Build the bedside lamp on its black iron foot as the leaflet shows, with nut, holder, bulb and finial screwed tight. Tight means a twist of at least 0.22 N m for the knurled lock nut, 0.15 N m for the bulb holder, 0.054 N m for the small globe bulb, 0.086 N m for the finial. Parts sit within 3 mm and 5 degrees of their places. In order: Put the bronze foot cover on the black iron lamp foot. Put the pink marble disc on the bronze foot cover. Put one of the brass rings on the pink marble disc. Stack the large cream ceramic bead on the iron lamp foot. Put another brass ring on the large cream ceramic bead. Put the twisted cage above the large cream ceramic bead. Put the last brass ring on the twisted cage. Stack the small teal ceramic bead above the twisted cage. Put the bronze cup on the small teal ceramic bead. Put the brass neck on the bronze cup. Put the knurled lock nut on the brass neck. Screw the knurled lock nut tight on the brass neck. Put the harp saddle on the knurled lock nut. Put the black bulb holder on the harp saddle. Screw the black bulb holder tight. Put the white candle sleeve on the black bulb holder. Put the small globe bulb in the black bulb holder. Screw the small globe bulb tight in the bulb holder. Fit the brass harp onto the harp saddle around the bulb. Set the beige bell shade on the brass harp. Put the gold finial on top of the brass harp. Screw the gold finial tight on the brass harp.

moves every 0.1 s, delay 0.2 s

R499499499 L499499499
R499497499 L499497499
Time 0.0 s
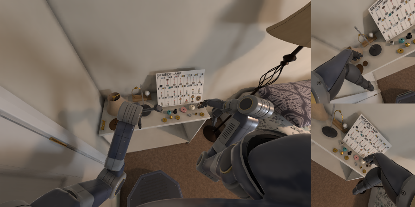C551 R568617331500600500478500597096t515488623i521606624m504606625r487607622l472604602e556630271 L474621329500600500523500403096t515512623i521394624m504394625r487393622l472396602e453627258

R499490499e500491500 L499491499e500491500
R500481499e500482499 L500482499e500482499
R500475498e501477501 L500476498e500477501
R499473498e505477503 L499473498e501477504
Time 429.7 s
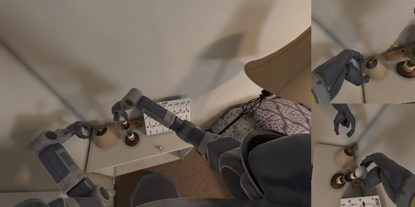C551 R446634338500600500409500541038t515519625i524573625m507572625r490542556l478542551e536614304 L393648319519598508539500408044t515483624i524424626m506423626r490460566l479461559e441632240

R501500500501543499500
R501500500501544499500e472491500
R502499500500544500500
R502499500500543500500
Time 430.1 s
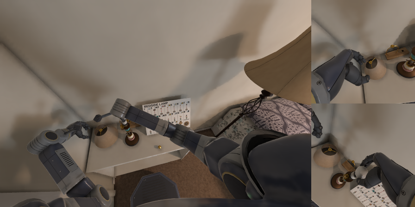C551 R446634338500600500461500592038t515519625i524572625m507572625r490542556l478542551e528616300 L393648319519598508539500408044t515483624i524424626m506423626r490460566l479461559e441632240

R502499500500540499500
R502499500500525499500
R502499500501509500500
hold
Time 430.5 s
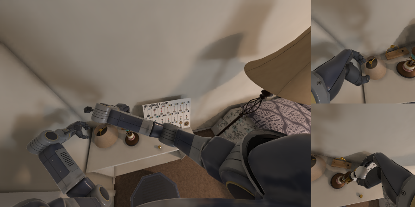C551 R446634339500600500516500599038t515519625i524572625m507572625r490542556l478542551e515610299 L394648319519598508539500408044t515483624i524424626m506423626r490460566l479461559e441632240

R502499499
Rt501510498i500496499m500496499
Rt500503500i500499500m500499500
Rt500499500i500501500m500501500
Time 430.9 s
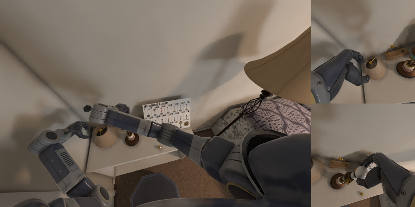C551 R446634339500600501524500597038t515519625i524572625m507572625r490542556l478542551e513609299 L394648319519598508539500408044t515483624i524424626m506423626r490460566l479461559e441632240

Rt500498500i500502500m500502500
R501499499499497500500t500497500i500504500m500504500
R501500499499482500500t500496500i500505500m500505500
R501500499500465500500t500496500i500506500m500506500r500500503l500499504
R502500499500458500500t500498500r500499504l500499503e535513505
R502499499500457501500r500498507l501498506
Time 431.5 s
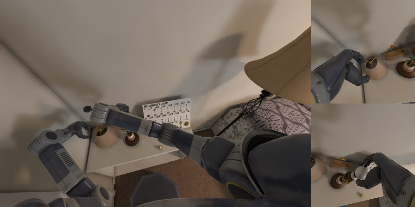C551 R446634338500600500518500598044t515516625i524575625m507575625r490542556l478542551e515610299 L394648319519598508539500408044t515483624i524424626m506423626r490460566l479461559e441632240

R501499499500457501500r500500504l500499503
R501499499500457500500r500500504
R500499499500457500500r500500502l500500502
R500500498499457501500r500500502
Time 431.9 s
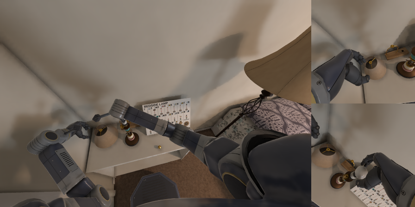C551 R446634338500600500450500586052t515513625i524580625m507580625r490541562l478540556e529615300 L393648319519598508539500408044t515483624i524424626m506423626r490460566l479461559e440632240

R501500499499457501500r500500502e513490515
R502499500500457501500l501500502
R502499500500457501500r500499501
R501499499499457500500r500499501
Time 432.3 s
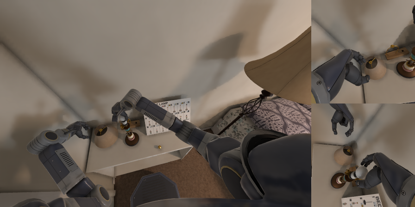C551 R446634338501600500407501538052t515513625i524580625m507580625r490541565l478539558e537614304 L393648319519598508539500408044t515483624i524424626m506423626r490460566l479461559e441632240

R501499498499457500500
R500499498499457500500
R501499499500457500500
R501498499500460501500
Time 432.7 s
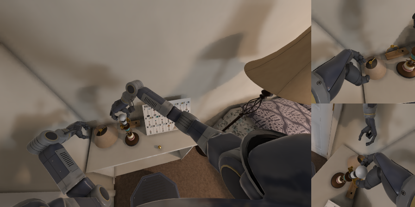C551 R446634338501600500404501473052t515513625i524580625m507580625r490540566l479539559e534605312 L393648318519598508539500408044t515483624i524424626m506423626r490460566l479461559e441632240

R501498499500475501500
hold
R502500498500499500500
hold
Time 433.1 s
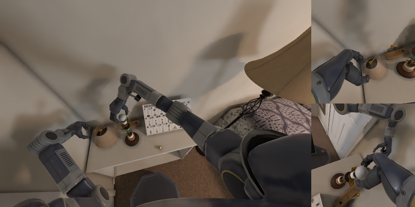C551 R446634338500600500431500427052t515513625i524580625m507580625r490540566l479539560e523594317 L394648318519598508539500408044t515483624i524424626m506423626r490460566l479461559e441632240

Rt500504500i500496500m500496500
Rt500505500i500495500m500495500
Rt500505500i500495500m500495500
Rt500505500i500495500m500495500
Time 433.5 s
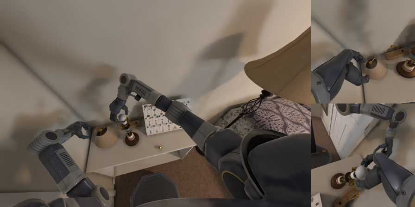C551 R446634338500600500432500427051t515513625i524579625m507580625r490540566l479539560e523594317 L393648318519598508539500408044t515483624i524424626m506423626r490460566l479461559e441632240

Rt500504500i500495500m500495500
Rt500499500i500495500m500495500
Rt500502500i500499500m500499500
Rt500508499i499498500m500498499r500500499l500500499
Rt501513498i499497499m500496498r500500497l500500497
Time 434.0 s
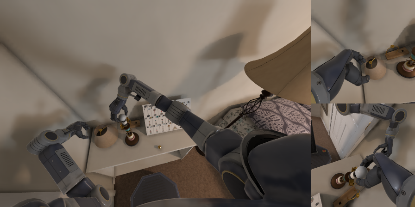C551 R446634338500600500432500427040t515518625i524573626m507573626r490540566l479539560e523594317 L394648318519598508539500408044t515483624i524424626m506423626r490460566l479461559e441632240

Rt501513497i499495499
Rt501513497i499493498m500493498r500500497
Rr500500497l501501498
Rl501501498
Ri500493499r500500497l501501498
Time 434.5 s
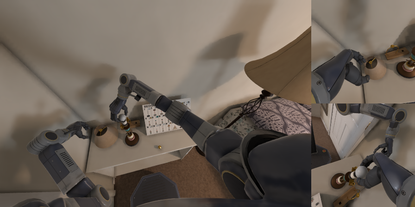C551 R446635338500600500432500427038t515519624i524572625m507573625r490540562l479540556e523594317 L394648318519598508539500408044t515483624i524424626m506423626r490460566l479461559e441632240

Rr500500497l500500498
hold
Ri499494499r500501497l500500498
hold
R502498499500503500500
R502499499500518500500r499501499l500501499
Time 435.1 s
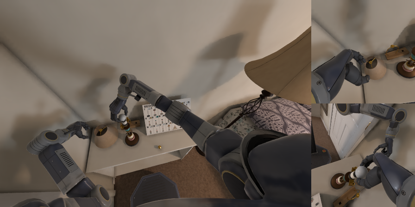C551 R446635338500600500432500427038t515519624i524572625m507572625r490540559l479540553e523594317 L394648318519598508539500408044t515483624i524424626m506423626r490460566l479461559e441632240

R502499499500534500500
R502499499500542500500
R501499499501543500500t501513498r500501499l500501499e525525486
R501499499501543500500
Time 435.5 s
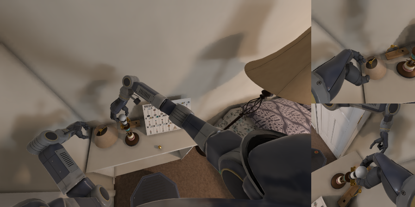C551 R446635338500600500415500448038t515519624i524572625m507572625r490541557l478541552e529600315 L394648318519598508539500408044t515483624i524424626m506423626r490460566l479461559e441632240

R501499500500544500500
R501499500500544500500
R501499499500543500500
R501499499500543500500
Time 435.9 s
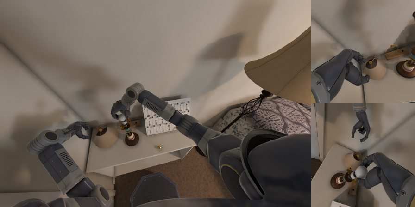C551 R445635338500600500401500511038t515519624i524572625m507572625r490542556l478542551e537611308 L393648318519598508539500408044t515483624i524424626m506423626r490460566l479461559e441632240

R501499500500543500500
R501499500500544500500
R501499499500544499500
R502499500500543499500e471491500
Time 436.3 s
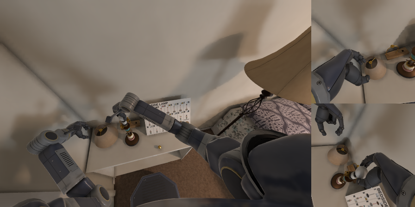C551 R446635338500600500423500563038t515519624i524572625m507572625r490542556l478542551e534615302 L393648318519598508539500408044t515483624i524424626m506423626r490460566l479461559e441632240

R502499500501543499500
R502499500501544499500
R502499500500541500500
R502499499500525500500
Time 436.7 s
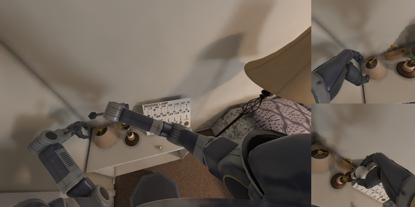C551 R446635338500600500486500599038t515519624i524572625m507572625r490542556l478542551e522613300 L394648319519598508539500408044t515483624i524424626m506423626r490460566l479461559e441632240

hold
R502498500500501500500
hold
Rt501510498i499496499m499496499r500501500
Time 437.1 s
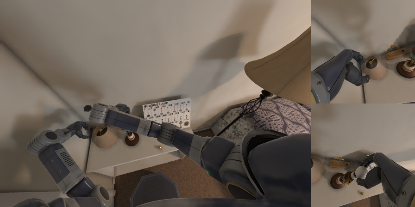C551 R446635338500600500525500597038t515519624i524572625m507572625r490542556l478542551e513609299 L394648319519598508539500408044t515483624i524424626m506423626r490460566l479461559e441632240

Rt500503500i500499500m500499500r500501500
R501499500500499500500t500499500i500501500m500501500r500499500
Rt500498500i500502500m501502500r500499500
R502499499500497500500t500497500i500504500m500504500
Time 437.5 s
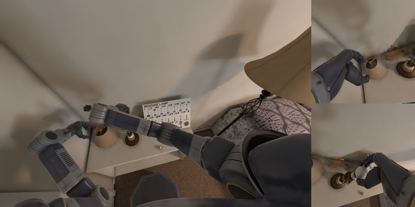C551 R446635338500600500525500597038t515519624i524572625m506572625r490543556l478542551e513609299 L394648319519598508539500408044t515483624i524424626m506423626r490460566l479461559e441632240

R502499499500482500500t500497500i500505500m500505500
R501500499500465500500t500496500i500506500m500506500r500499502l500498503e530511506
R501500498500457500500m500504500r500499506l501497505
R502500498500455500500t500499500r500499505l500499503
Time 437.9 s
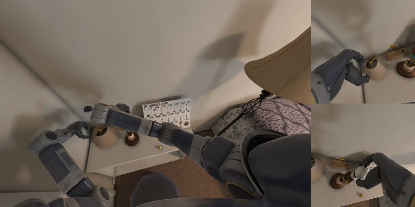C551 R446634339500600500513500599046t515515625i524576625m507576625r490542556l478542551e516610299 L394648319519598508539500408044t515483624i524424626m506423626r490460566l479461559e441632240

R501500498499455501500l501498503
R500499499499455501500t500501500r500500502l501499503
R500499499500456501500r500500502e523499509
R501500499500456501500r500500502
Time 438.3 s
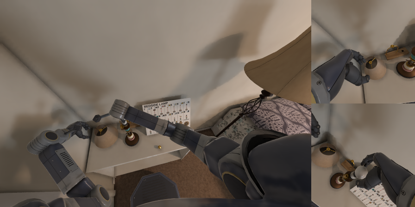C551 R446635339501600500456500590052t515512625i524580625m507580625r490541561l478540555e530615301 L394648319519598508539500408044t515483624i524424626m506423626r490460566l479461559e441632240

R501499499499455500500r500500502l500500502
R501499499499455500500r500500502
R501499499499456501500r500500502
R501499499499456501500
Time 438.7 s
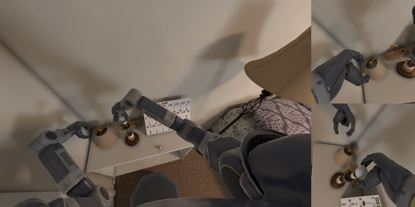C551 R446635338501600500406501534052t515513625i524580625m507580625r490540564l479539558e537613306 L393648319519598508539500408044t515483624i524424626m506423626r490460566l479461559e441632240

R501499498499455501500r500500501
R501499498500455501500
R501498499500456501500
R501498499500459500500
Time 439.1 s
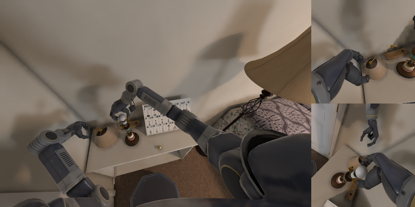C551 R446635338501600500405501468052t515513625i524580625m507580625r490540566l479539559e533604313 L393648318519598508539500408044t515483624i524424626m506423626r490460566l479461559e441632240

R501498498500474500500
R501499498
R502500499500499500500
hold
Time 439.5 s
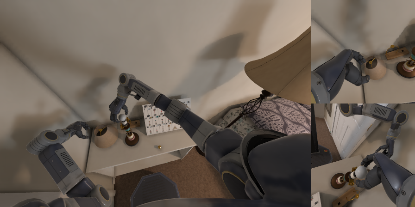C551 R446634338500600500437500422052t515513625i524580625m507580625r490540566l479539559e522592317 L394648318519598508539500408044t515483624i524424626m506423626r490460566l479461559e441632240

hold
Rt500504500i500496500m500496500
Rt500505500i500495500m500495500
Rt500505500i500495500m500495500
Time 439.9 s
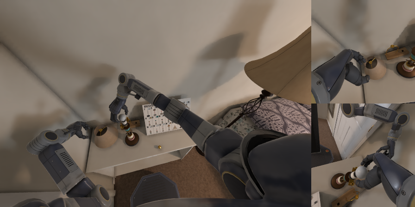C551 R446634338500600500438500422052t515513625i524580625m507580625r490540566l479539559e521591318 L393648318519598508539500408044t515483624i524424626m506423626r490460566l479461559e441632240

Rt500505500i500495500m500495500
Rt500504500i500495500m500495500
Rt500499500i500495500m500495500
Rt500503499i500499499m500499499
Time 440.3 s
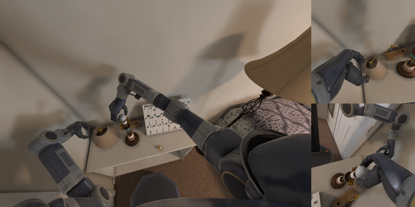C551 R446634338500600500438500422041t515518625i524574625m507574625r490540566l479539559e521591318 L394648318519598508539500408044t515483624i524424626m506423626r490460566l479461559e441632240

Rt500508499i499498500m499497499r500500498l500501499
Rt501514498i499497499m499496498r500500497l501500497
Ri499495499
Ri500493499m500494499r500500497l501501497
Rm500493498r500500497l501500497
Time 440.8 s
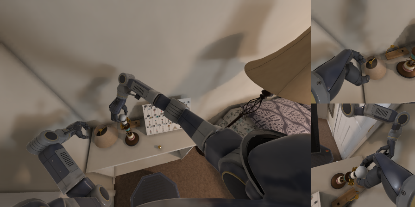C551 R446635338500600500438500422038t515520624i524573625m506573625r490540564l479539557e521592317 L394648318519598508539500408044t515483624i524424626m506423626r490460566l479461559e441632240

hold
Ri499494499r500500497l500500498
hold
hold
Rt500512498m500494499r500501498l500501498
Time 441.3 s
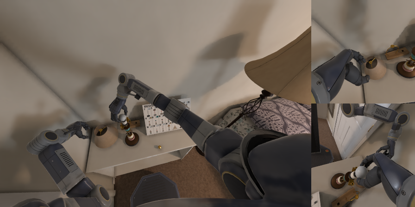C551 R446635338500600500438500422038t515519625i524572625m506572625r491540560l479539554e521592318 L394648318519598508539500408044t515483624i524424626m506423626r490460566l479461559e441632240

hold
R502499499500503500500
R502499499500518500500r499501499l500501499
R502500499500535500500
R502500499500542500500e533528490
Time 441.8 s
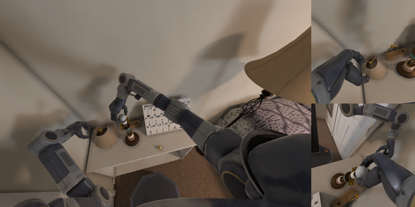C551 R446635338500600500433500425038t515519625i524572625m506572626r491541557l479540552e522592317 L394648318519598508539500408044t515483624i524424626m506423626r490460566l479461559e441632240

R502500499500543500500r500501499
R501500499500543500500
R501500500501544500500
R501500500501544500500
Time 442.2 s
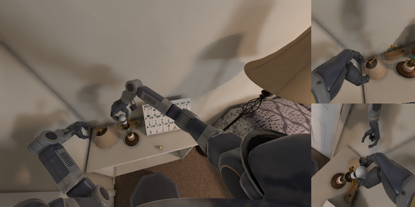C551 R446635338500600500402500479038t514520624i524572625m506573626r490542556l478541551e534604313 L393648318519598508539500408044t515483624i524424626m506423626r490460566l479461559e441632240

R501500500500543500500
R501500499500543500500
R501500500500543500500
R501500500500543500500
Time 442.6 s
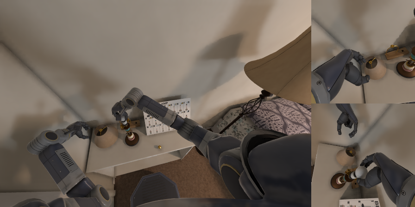C551 R446635338500600500410500543038t515520625i524572625m506572626r490542556l478541551e538613306 L393648319519598508539500408044t515483624i524424626m506423626r490460566l479461559e441632240

R501499500500544499500
R501499500500544499500e473493500
R502499500501544499500
R502499500501543500500
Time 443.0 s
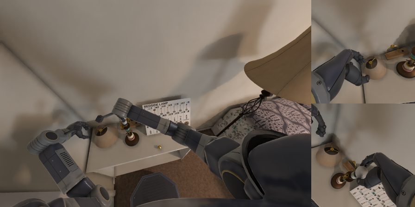C551 R446635338500600499456501590038t515519625i524572625m506572626r490542556l478541551e531615302 L393648319519598508539500408044t515483624i524424626m506423626r490460566l479461559e441632240

R502499500500540500500
R502499500500525500500
hold
R502499500500501500500
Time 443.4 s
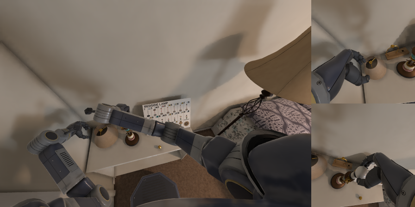C551 R446635339500600500510500599038t515519625i524572625m506572626r490542556l478541551e517610300 L394648319519598508539500408044t515483624i524424626m506423626r490460566l479461559e441632240

hold
Rt501510498i499496499m500496498
Rt500503500i500499500m500499500
Rt500499500i500501500m500501500
Rt500498500i500502500m500502500
